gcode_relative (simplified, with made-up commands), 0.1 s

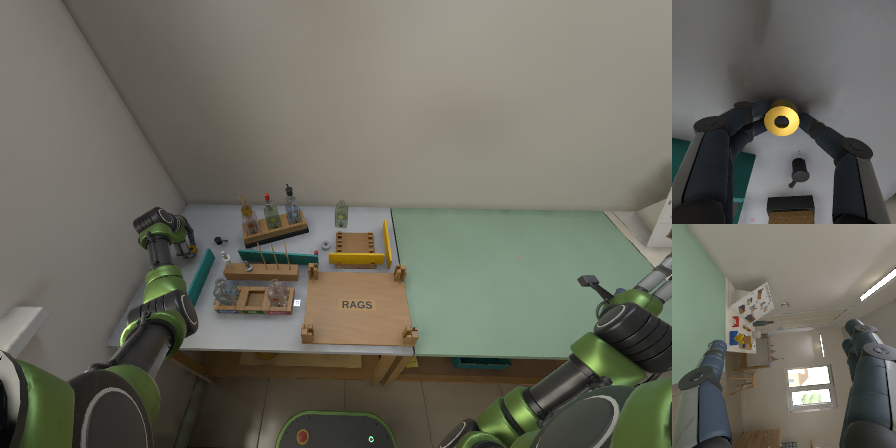R 393 -624 345, 61 -79 4, -2 3 100, 126, tips 0 -75 146, 12 74 147, -12 74 147. L 664 559 23, 0 0 -100, 98 18 0, 28, tips 0 22 145, 12 -23 146, -12 -23 146. Base. Camera 112 3 805, 66 2 -75, 3 -100 0

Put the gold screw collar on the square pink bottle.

T2 G91 G1 X0.0 Y0.0 Z0.0 A0.0 B0.0 C0.0 S13.1
